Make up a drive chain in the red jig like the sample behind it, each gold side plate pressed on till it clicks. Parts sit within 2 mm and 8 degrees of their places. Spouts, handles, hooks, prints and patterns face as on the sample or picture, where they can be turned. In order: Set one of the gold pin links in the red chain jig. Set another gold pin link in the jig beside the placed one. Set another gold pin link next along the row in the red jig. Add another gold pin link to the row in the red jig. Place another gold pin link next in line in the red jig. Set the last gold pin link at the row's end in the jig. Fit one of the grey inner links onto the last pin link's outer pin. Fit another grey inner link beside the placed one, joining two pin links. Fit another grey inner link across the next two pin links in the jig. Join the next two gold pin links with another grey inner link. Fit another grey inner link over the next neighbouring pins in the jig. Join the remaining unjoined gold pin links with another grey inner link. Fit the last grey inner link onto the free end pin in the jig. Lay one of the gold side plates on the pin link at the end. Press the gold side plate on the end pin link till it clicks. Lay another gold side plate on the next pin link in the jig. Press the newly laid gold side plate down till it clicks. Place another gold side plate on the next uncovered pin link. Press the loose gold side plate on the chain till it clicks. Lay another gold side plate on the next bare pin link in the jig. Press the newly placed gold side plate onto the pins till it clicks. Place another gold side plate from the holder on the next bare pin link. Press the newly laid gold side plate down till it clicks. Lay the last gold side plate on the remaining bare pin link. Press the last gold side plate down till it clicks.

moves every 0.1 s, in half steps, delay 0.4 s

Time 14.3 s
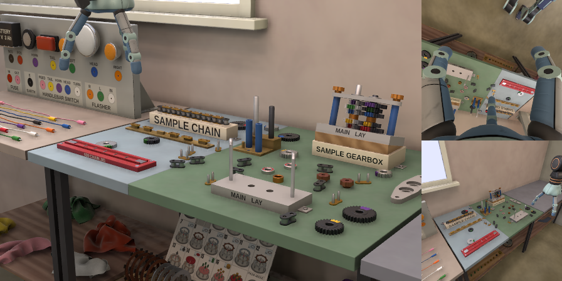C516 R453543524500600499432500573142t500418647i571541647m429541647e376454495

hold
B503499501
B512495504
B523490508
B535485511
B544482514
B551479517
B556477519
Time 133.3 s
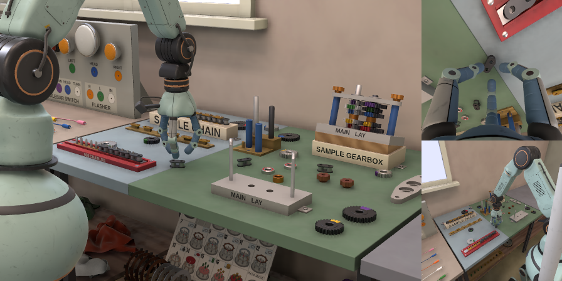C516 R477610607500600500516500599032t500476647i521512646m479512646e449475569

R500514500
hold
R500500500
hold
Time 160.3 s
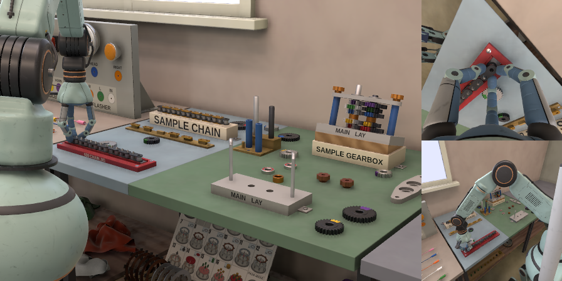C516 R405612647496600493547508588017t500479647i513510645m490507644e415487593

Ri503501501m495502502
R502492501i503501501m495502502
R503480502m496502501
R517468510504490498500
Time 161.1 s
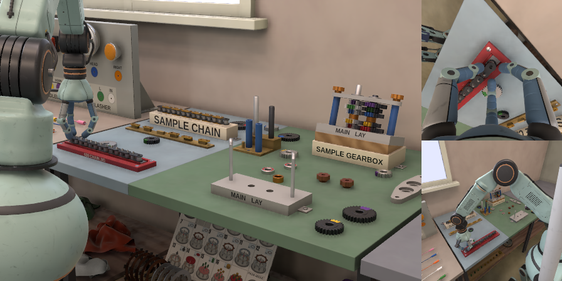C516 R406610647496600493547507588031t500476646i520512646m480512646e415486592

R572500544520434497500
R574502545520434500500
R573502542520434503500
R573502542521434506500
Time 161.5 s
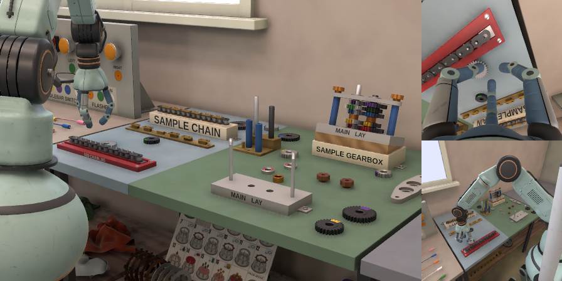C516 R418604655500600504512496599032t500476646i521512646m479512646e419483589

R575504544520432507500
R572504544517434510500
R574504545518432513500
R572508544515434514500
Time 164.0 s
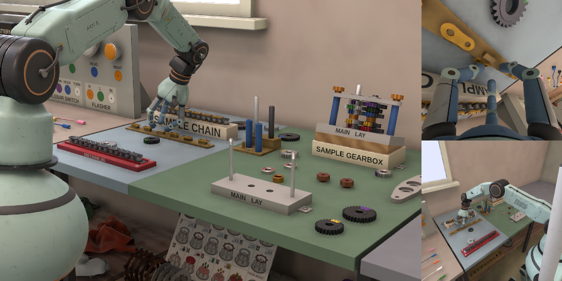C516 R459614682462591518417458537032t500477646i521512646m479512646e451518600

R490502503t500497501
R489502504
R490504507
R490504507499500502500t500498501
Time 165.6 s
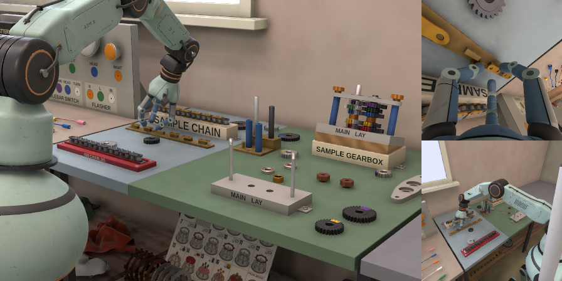C516 R453613684462591517417458537032t500476647i521512646m479512646e448517601

R500478500t500502499
R500490500
R500496500
Rt500501500
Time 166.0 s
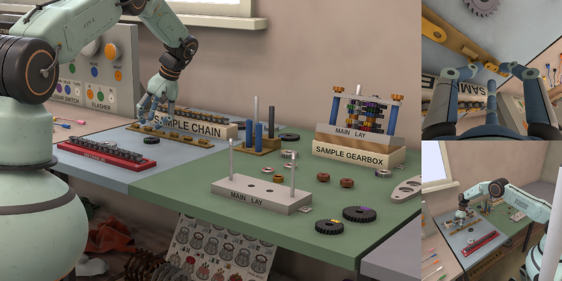C516 R452610684462591517417458537034t500473647i521512646m479512646e447515601

hold
hold
hold
R500490500
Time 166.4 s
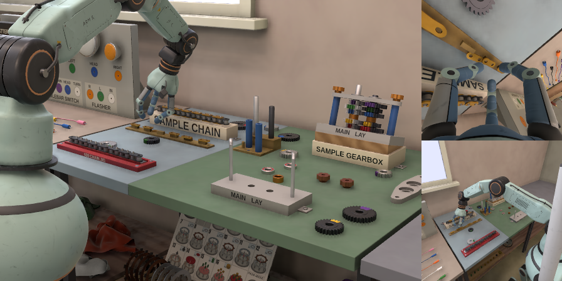C516 R452607684462591517417458537033t500475647i521512646m479512646e447513600

R500480500
R500476500
R500480500
R500488500
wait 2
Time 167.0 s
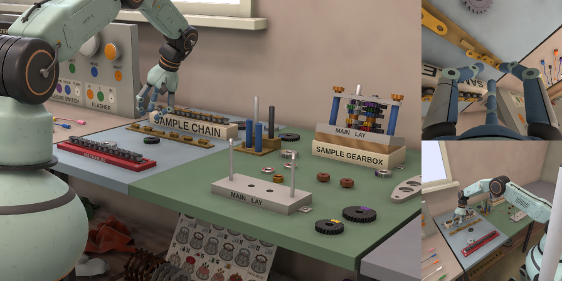C516 R452604684462591517417458537033t500476647i521512646m479512646e447512600

hold
Rt500492503i507504503m493504503
Rt500477505i523514506m477513506
Rt500459503i539523503m461523503
Rt500456498i541524497m459524497
Rt500467495i529517494m471517494
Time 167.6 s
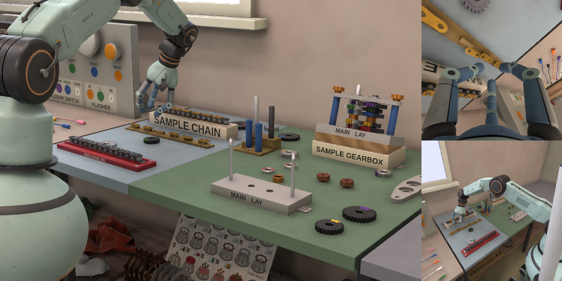C516 R452602684462591517417458537033t500475647i521512646m479512646e447511599

Rt500482496
Rt500492498i506503498
hold
hold
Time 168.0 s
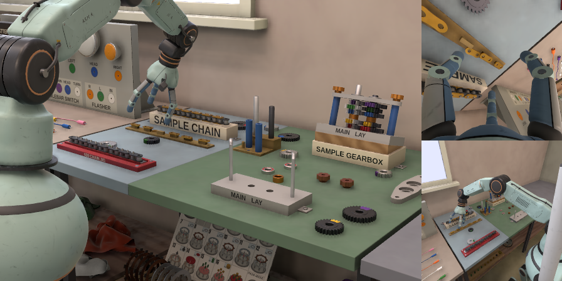C516 R452602684462591517417458537125t500430650i561536650m438536650e447511599

R494500505498506499500t500506500i495497500m505497500
R486502509498516496500t500513500i489494500m511494500
R482504511496538492500m510494500
R482504511493558490500t500509500i491495500m509494500
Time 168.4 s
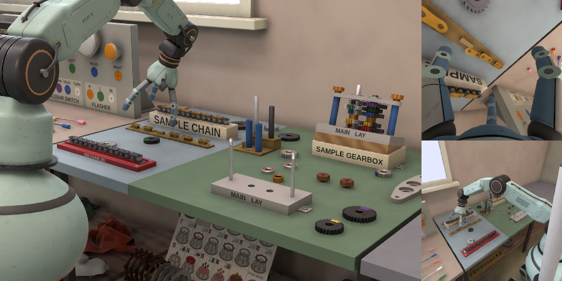C516 R452602684462591517417458537142t500418647i571541647m429541647e447511599

R483502510488568489500t500506500i491495500m510494500
R483504510486570489500t500505500i490494500m510494500
R483506510487568490500t500505500i491495500m510495500
R483506510486570492500t500507500i490494500m510494500
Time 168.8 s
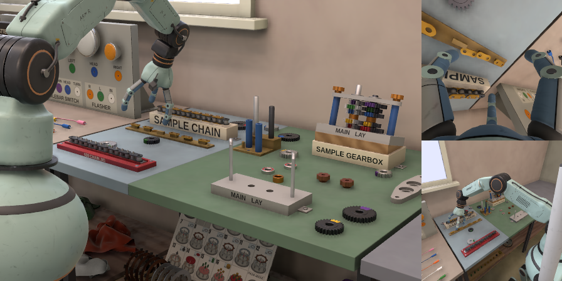C516 R449603686469593522425463554124t500430647i561535647m440535647e444507599

R482504511484570495500t500508500i490494500m510494500
R483506512484570498500t500508499i490494499m510494498
R486508509484570498500t500508499i490494495m510494493
R486508509484570501500t500509500i490494491m510494490
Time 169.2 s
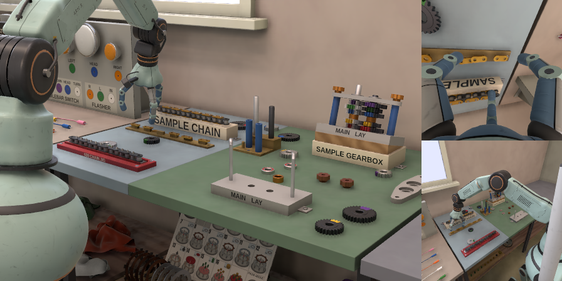C516 R446604688489597523460474588101t500437647i550529647m452528647e437502599

R487510510485570504500t500509500i488493487m511494488
R487510510484570505500t500512495i490494490m510494492
R487512510487564508500t500512491i490495495m510495496
R487516510490556507500t500512489i496498499m502499499
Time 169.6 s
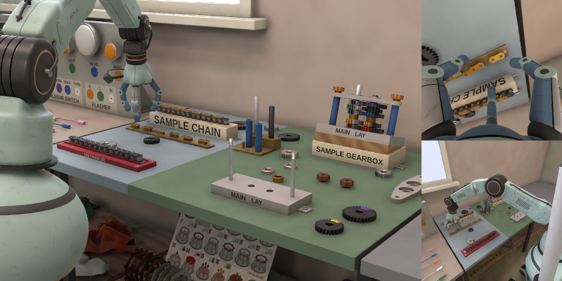C516 R443605690501599514510486599074t500448646i537521644m465520642e431506603

R490520507494532505500t500512491i495497500m504498500
R492522504t500509495
R496514502500502500500t500507498
R499506502t500505499
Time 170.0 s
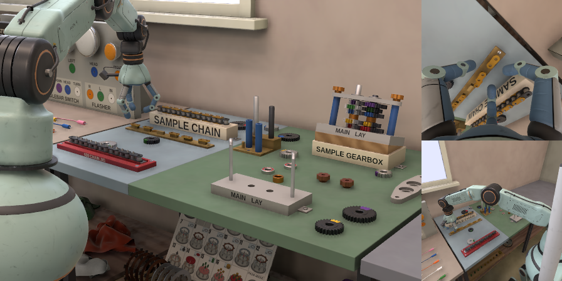C516 R440607692501600502557498582045t500463640i524514633m477513633e428518608

Rt500494502i497499498m503498498
Rt500502500i500500499m500500499
Ri501500500
Rm499501501
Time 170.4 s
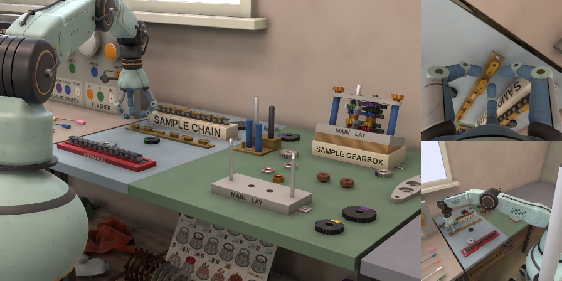C516 R439611693500600500564500577033t500474633i520512633m479512633e427525610

Rt500502499
hold
R500502500
R503512502500498500500
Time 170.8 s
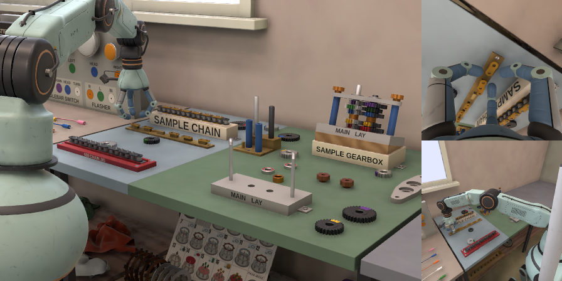C516 R439611693500600500564500577031t500476633i520511632m480512632e427526610

R504522505
R504528505
R502528501
R502516501
hold
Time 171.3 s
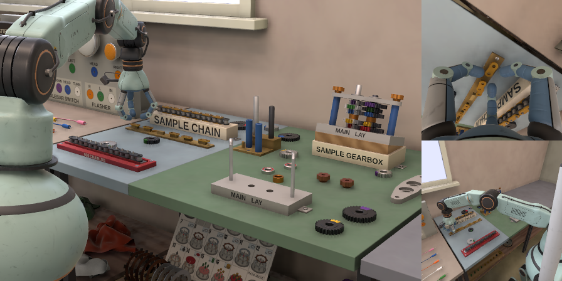C516 R439613693500600500563500577031t500477633i520511632m480512633e427527610

R500500500
hold
Rt500505500i496498500m504497500
hold
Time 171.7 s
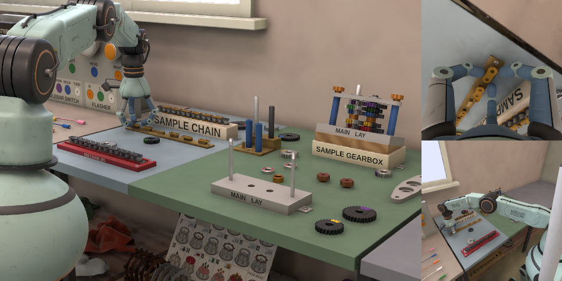C516 R440617694500600500563500577031t500477633i520511632m480512633e428532611

Ri496498500m505497500
Rt500503500i496498500m505497500
Rt500503500i496498500m505497500
Rt500499500i498499500m501500500
Rt500501498i497498497m503498497
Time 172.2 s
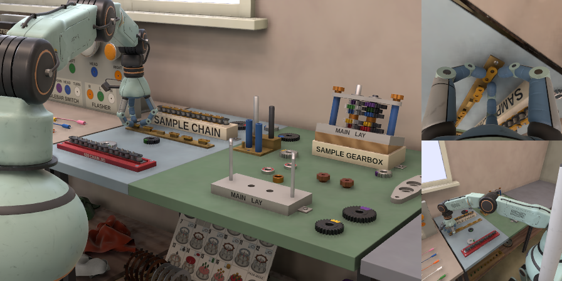C516 R440617694500600500563500577023t500481633i518510633m483510633e428531611

Rt500502498i495497496m505497496
R500498500t500503498m504498497
R500484497
R494470491t500504498i495497497m503498498
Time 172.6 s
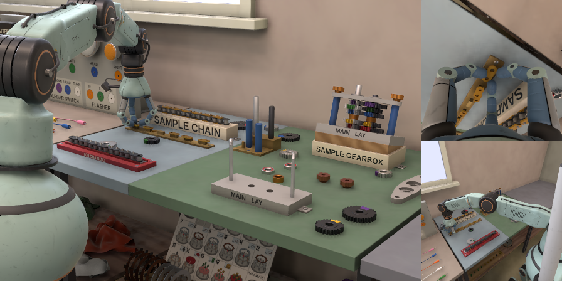C516 R440617694500600500563500577019t500482633i515509633m486508634e428531611

R482454471
R465446446m503497498
R452456424t500504497i495496496
R444476411t500505497m504497497
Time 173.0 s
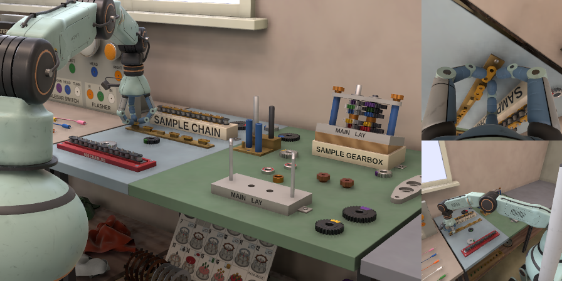C516 R440615693500600500563500577018t500482632i515509632m487508632e428530611

R442488404t500506496i494495495m505496496
R440492403i493495495
R440494403
R442496404i493494495m505496497
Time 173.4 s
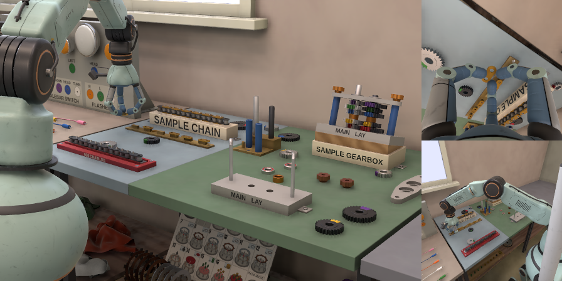C516 R432606680500600501563499578018t500482633i515509632m487508632e426507604

R444500408
R448504416t500505496i495495496m503496498
R463510442t500506496i494495495m504496497
R478514466i495495496m503497498
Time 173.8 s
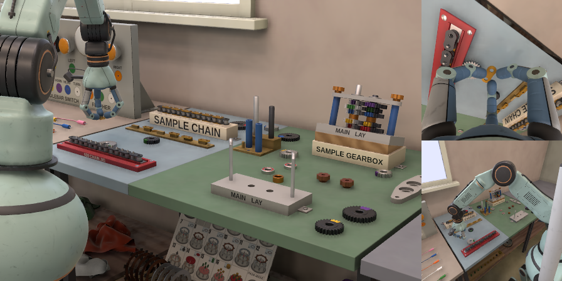C516 R419604660500600501563499578018t500482633i515509632m487508632e421488593

R492510487t500505497i496496497m501497499
R498506496
hold
hold
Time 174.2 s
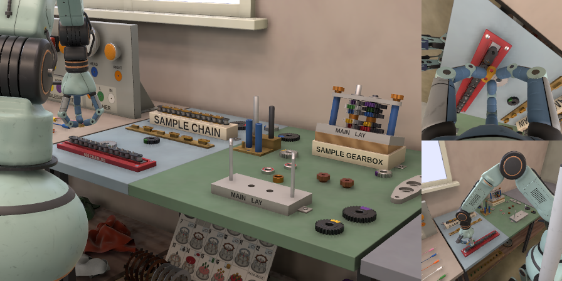C516 R409605644500600501563499578018t500481632i515508632m487507632e417479586

hold
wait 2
R502508501499500502500
R503518502498500503500
R505526504496500505500
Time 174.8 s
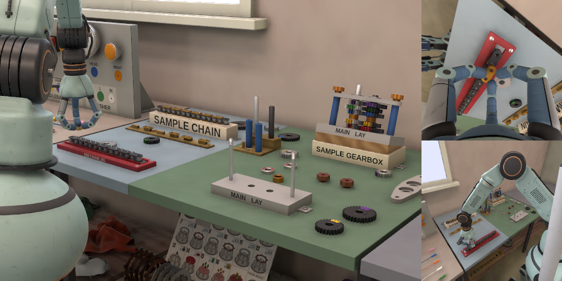C516 R409606643500600500563500578018t500481633i515508632m487507632e416479586

R504528501496498505500
R503522500
R500514500t500506496i497495497m500498500
R500508500
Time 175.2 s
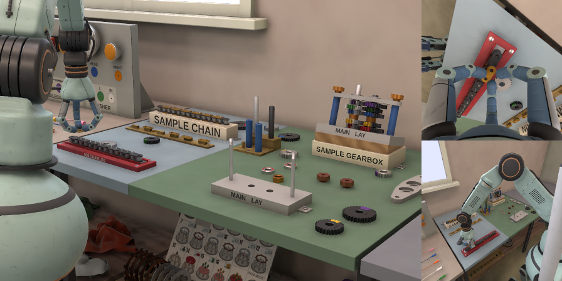C516 R409609643498600499563502578018t500481633i515508632m487507632e417480587

hold
Ri495494496m501496498
Rm502495498
Ri494493495
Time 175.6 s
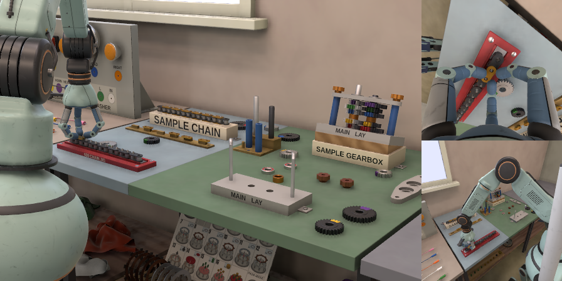C516 R409613643497600497562504578018t500481632i515508632m487508632e418484590

hold
Rt500507496
hold
Rt500505497i496495496m502497498
Rt500502499i498498499m501499499
Rt500499500i501501500m499501500
Rt500497500i503502500m497502500
Rt500495500i505503500m495503500
Rm495503500
Rt500498500m495503500
Rt500500501
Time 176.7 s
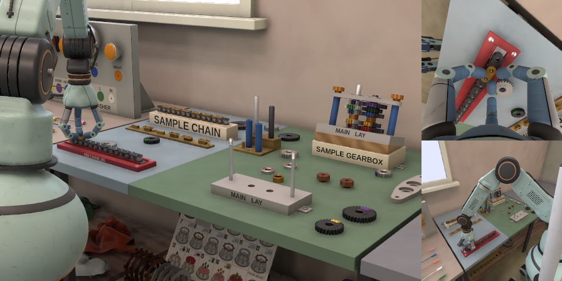C516 R409613643497600498562504578018t500481632i515508632m487508632e418484590

R500498500
R500490500i500501501
R502484504
R507488510502502497500
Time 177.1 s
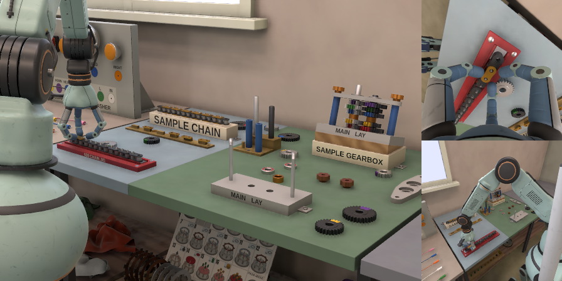C516 R410613643497600498562504578029t500476632i520511632m482511632e418484590

R512498517505502494500
R509504514504502495500
R504510508
R502516501
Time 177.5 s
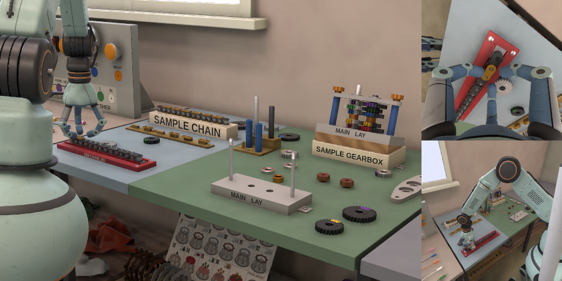C516 R410611643497600498562504578031t500476633i520512633m480512632e418483589

R500522500
R500528500
R502530501
R503528502t500498506
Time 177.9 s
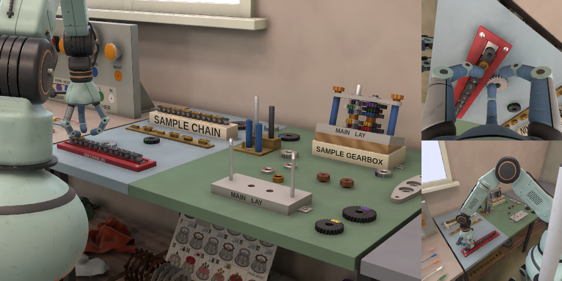C516 R412612646500600500564500577031t500477633i520512633m480512632e418484590

R505520504t500497508
R505500504t500496509
R505484504t500496509
R502486501t500496507
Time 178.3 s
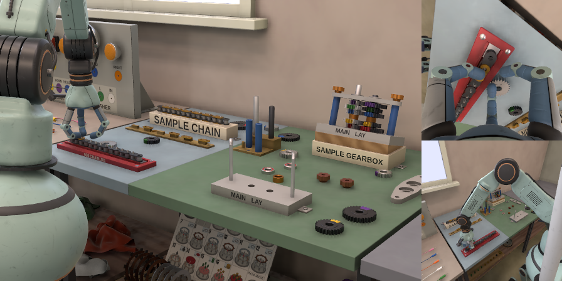C516 R411614646499600500563501577029t500479627i520512633m480512632e418485591

hold
Rt500500499
R500500500
R500498500t500501497
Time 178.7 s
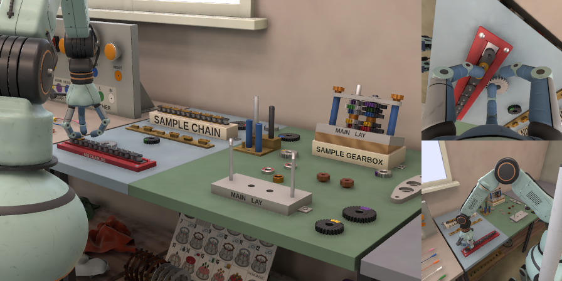C516 R412612646499600499564501577031t500476634i520512633m480512632e418484590

R500492500
R502484501t500501498
R505480504
R512478511
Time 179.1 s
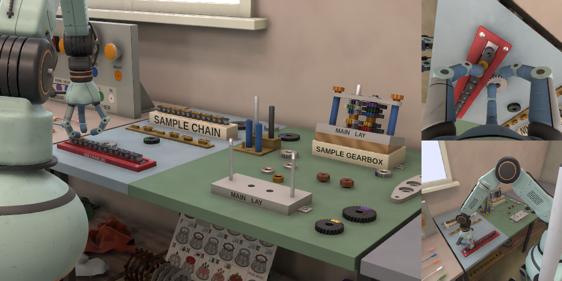C516 R412612646500600500564500577032t500475635i520512633m480512632e418484590

R532482531
R552486551500498500500
R564494565500496500500
R568502569500496500500
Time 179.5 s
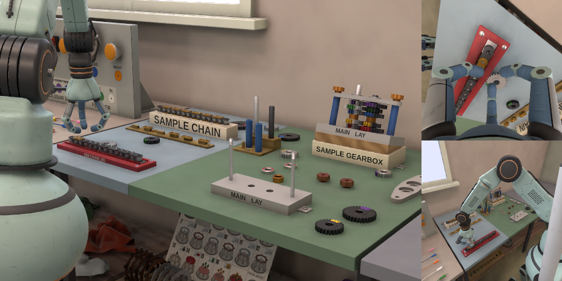C516 R412609646500600500563500577031t500476633i520512633m480512632e418482588

R570506570501496498500
R570506570501496498500
R570506570501496498500
R570508570501496498500
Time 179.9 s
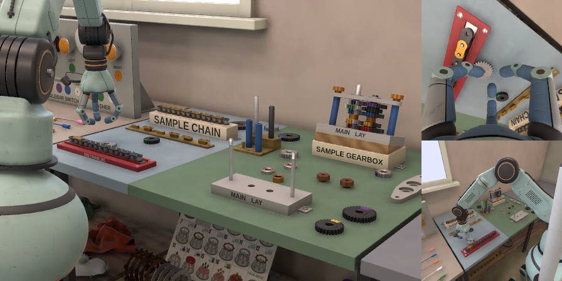C516 R422605657500600500562500578031t500477633i520512633m480512632e422486591

R565512566500496500500
R557516558
R540518540503498500500
R522516521
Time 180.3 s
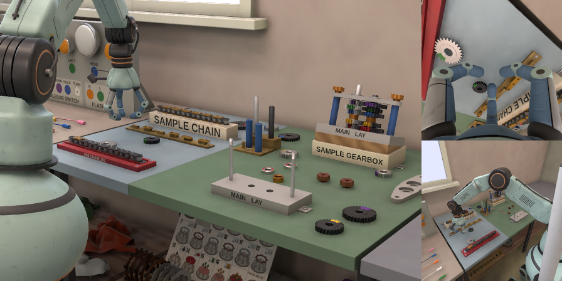C516 R437607672500600500560500580031t500477633i520512633m480512632e428499599

R508510509
R502504504501500498500
hold
hold
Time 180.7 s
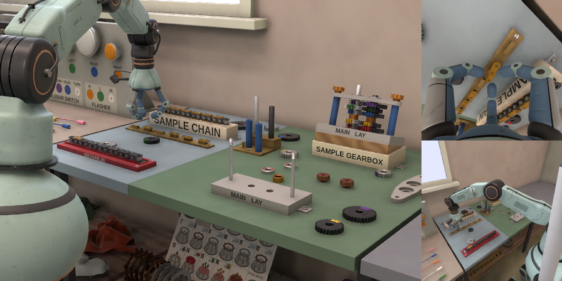C516 R449610684499600499558501581031t500477633i520512633m480512632e433515606

hold
R500512500500498500500
R500524503
R500530503
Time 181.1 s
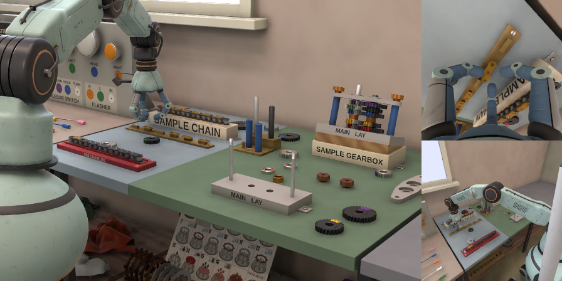C516 R450611686500600500558500581031t500477633i520512633m480512632e434517606

R500528500
R500516500
hold
hold
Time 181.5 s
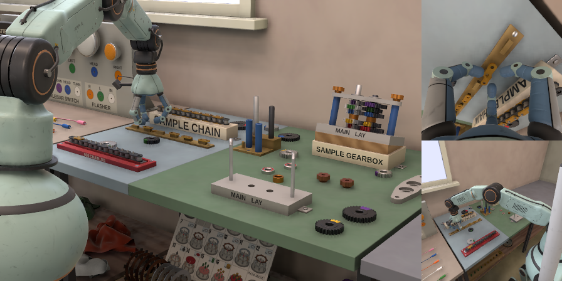C516 R450614686500600500557500582031t500477633i520512633m480512632e434519607

hold
Rt500505500i495497499m504498500
hold
Ri496497500m504498500
Rt500503500i496497500m504497500
Rt500503500i496498500m504497500
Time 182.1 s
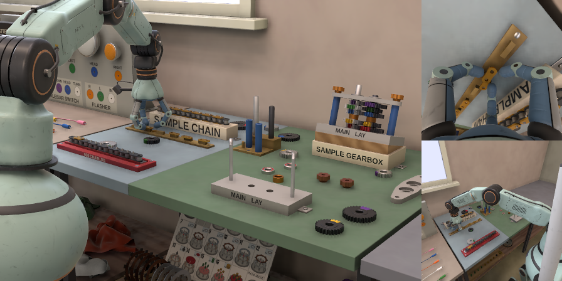C516 R450617686500600500557500582031t500477633i520512633m480512632e434521608

Rt500499500i498499500m504497500
Rt500501499i497498498m502498498
Rt500504497i495496496m504497496
Rt500506496i493495494m505497495
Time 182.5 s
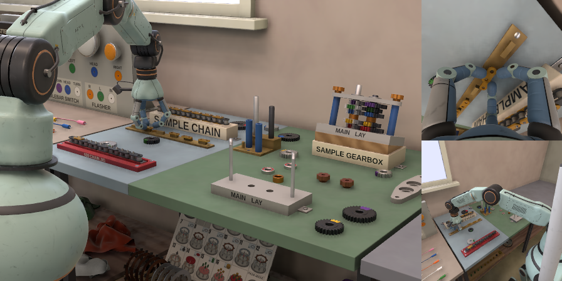C516 R450617686500600500557500582020t500482633i515509633m484510632e434521608

hold
R498494499t500506497i494494496m502498499
R498478496
R488460483
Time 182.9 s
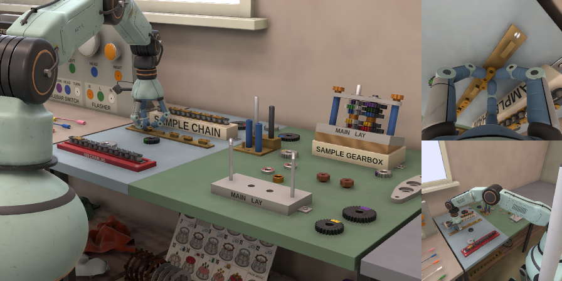C516 R450617686500600500557500582017t500481633i514509633m487508632e434521608

R473446460m502497499
R455448436500502500500i494493495
R443468420500504500500t500507496i494492494m503497498
R439484412
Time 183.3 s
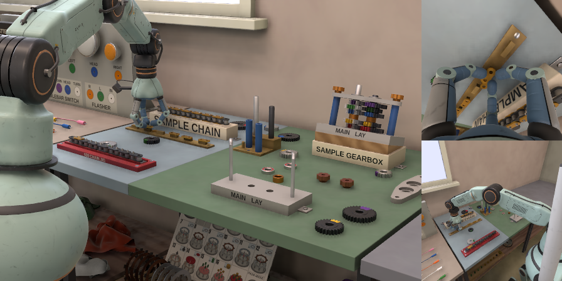C516 R450615686500600500557500582016t500482632i513509632m488508631e434519607

R438490409497504500500
R435494406497504500500
R437494408499504502500
R439496412499504502500
